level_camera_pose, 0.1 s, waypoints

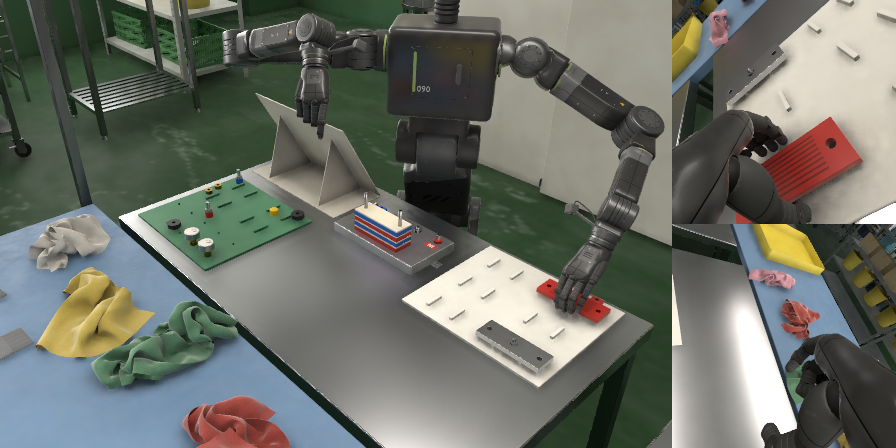R -45 585 1373, 0 100 0, -6 0 -100, 41, tips 15 8 118, 15 85 119, 7 44 74, -10 40 66, -22 39 59. L 533 939 1184, 0 100 0, 76 0 65, 71, tips 15 -4 124, 21 -90 126, 4 -90 126, -12 -90 122, -28 -92 108. Base. Camera 968, -1 52 85, 100 2 0
R489646593500600500494500400041t500500500i500500500m500500500r500500500l500500500 L633735546500600500576500565071t500500500i500500500m500500500r500500500l500500500 B500500500

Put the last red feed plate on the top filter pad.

R489646593500600500495500400041l501500500 L633735546500600500575500566054t500490500i500510500m500510500r500509500l500510501
